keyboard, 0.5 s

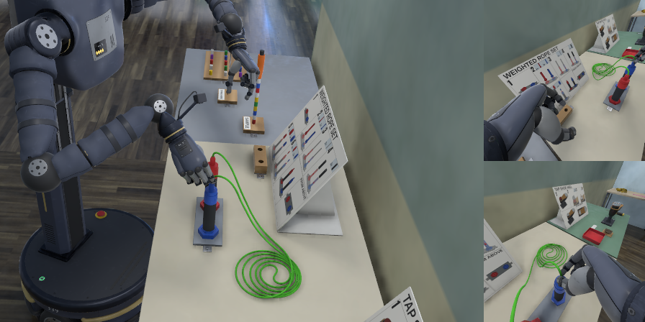R -7 823 1066, 47 86 18, 35 0 -94, 0, tips 16 38 124, 16 55 124, 6 43 73, -10 40 65, -21 39 59. L 58 780 1460, -23 88 -41, -86 1 50, 32, tips 14 -14 124, 15 -79 126, 6 -43 74, -10 -40 66, -22 -39 60. Base. Camera 1024, 5 58 81, 100 -9 0

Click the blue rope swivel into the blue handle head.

R> f12 middle 0 0 -2 ring 0 1 -2 little 0 1 -1 L> x1
